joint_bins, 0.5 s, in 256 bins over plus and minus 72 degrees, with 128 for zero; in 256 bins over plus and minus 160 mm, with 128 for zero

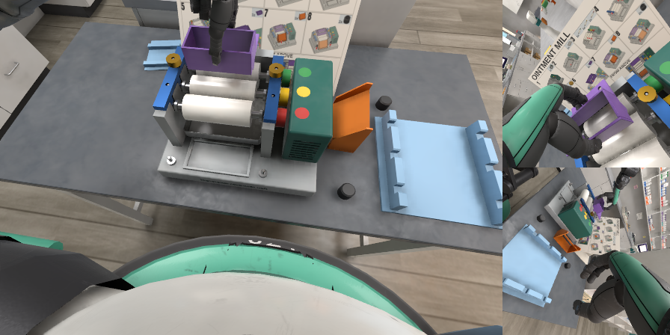R joints 147 114 -104 105 118 -98 -84, 332 -483 1123, 45 -4 -89, 16 99 3, 38, tips 15 21 124, 24 73 125, 6 73 125, -10 40 66, -21 39 60. L joints 80 45 -66 126 49 -104 64, 454 121 1036, 0 16 -99, -100 1 0, 55, tips 16 -11 125, 23 -81 126, 6 -81 125, -10 -43 56, -22 -42 51. Torso joints 267. Base. Head 9 60. Camera 107 10 1298, 41 8 -91, 15 -99 -2

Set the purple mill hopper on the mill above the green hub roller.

128 128 128 128 128 128 128 100 128 128 128 128 128 128 128 128 128 128 128 128 128 128 128 126 128 127 129 126 129 129 106 128 128 128 128 128 128 128 128 128 128 128 128 128 128 128 128 128 128 128 128 128
